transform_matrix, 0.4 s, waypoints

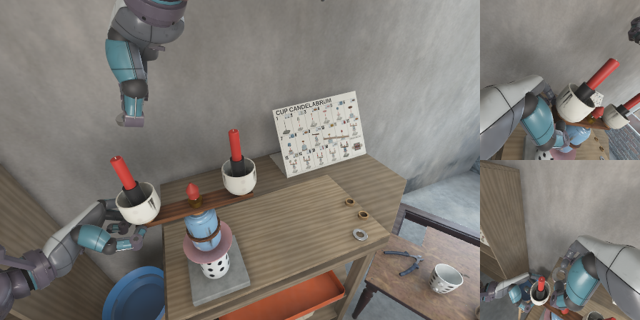R 742 114 518, 4 33 -94, 99 -16 -1, 20, tips 25 30 134, 25 85 135, 9 56 78. L 753 164 290, -28 -89 -37, -95 30 0, 19, tips 25 -30 133, 26 -85 135, 9 -55 78. Camera 374 142 652, 69 -41 -59, -57 -82 -10
right matrix: 0.151 0.988 0.042 0.742 0.931 -0.156 0.330 0.114 0.333 -0.011 -0.943 0.518; gripper: 0.020; thumb: 0.025 0.030 0.134; index: 0.025 0.085 0.135; middle: 0.009 0.056 0.078
left matrix: -0.111 -0.954 -0.277 0.753 -0.353 0.298 -0.887 0.164 0.929 -0.001 -0.370 0.290; gripper: 0.019; thumb: 0.025 -0.030 0.133; index: 0.026 -0.085 0.135; middle: 0.009 -0.055 0.078

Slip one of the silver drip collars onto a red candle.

right matrix: 0.123 0.991 0.043 0.757 0.932 -0.130 0.339 0.161 0.341 -0.002 -0.940 0.479; gripper: 0.005; thumb: 0.024 0.035 0.131; index: 0.026 0.079 0.133
left matrix: -0.111 -0.955 -0.276 0.753 -0.353 0.298 -0.887 0.164 0.929 -0.001 -0.370 0.290; gripper: 0.005; thumb: 0.025 -0.039 0.130; index: 0.028 -0.073 0.131
